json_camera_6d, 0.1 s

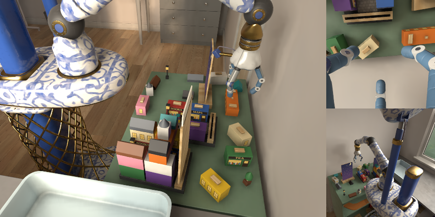R 255 -70 778, 0 77 64, 73 -44 52, 76, tips 0 -46 147, 39 23 146, -40 23 146. Base. Camera 649, -1 -76 -65
{"arm": {"position": [0.255, -0.070, 0.778], "rotation": [-0.680, -0.472, 0.562, 0.734, -0.439, 0.519], "gripper": 0.076, "thumb": [0.000, -0.046, 0.147], "index": [0.039, 0.023, 0.146], "middle": [-0.040, 0.023, 0.146]}, "base": [0.000, 0.000, 0.000]}

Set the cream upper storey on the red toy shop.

{"arm": {"position": [0.273, -0.019, 0.784], "rotation": [-0.529, -0.543, 0.652, 0.848, -0.349, 0.398], "gripper": 0.076, "thumb": [0.000, -0.046, 0.147], "index": [0.040, 0.023, 0.146], "middle": [-0.040, 0.023, 0.146]}, "base": [0.000, 0.000, 0.000]}
